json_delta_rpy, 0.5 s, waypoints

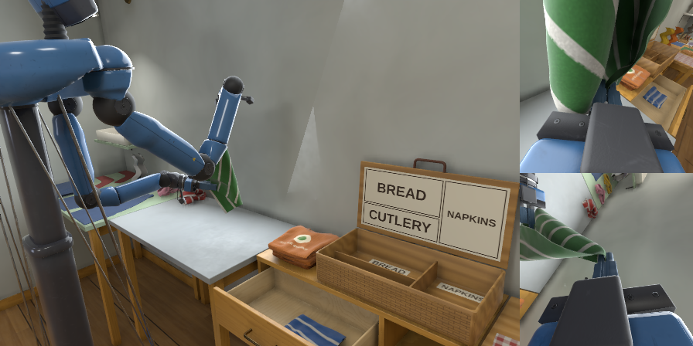R 609 -25 1380, 33 79 -51, 20 47 86, 2. L 560 24 1063, 67 -71 -21, -73 -68 -6, 6. Base. Camera -356 -1269 1547, 66 71 -27, 72 -69 -7

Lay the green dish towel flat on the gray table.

{"right": {"position": {"x": -50.2, "y": -97.2, "z": -96.7}, "rotation": {"roll": -7.0, "pitch": 3.4, "yaw": -31.2}, "grip": 0.01}, "left": {"position": {"x": -30.9, "y": 92.0, "z": 34.4}, "rotation": {"roll": 33.6, "pitch": 5.3, "yaw": -5.0}, "grip": 0.08}}
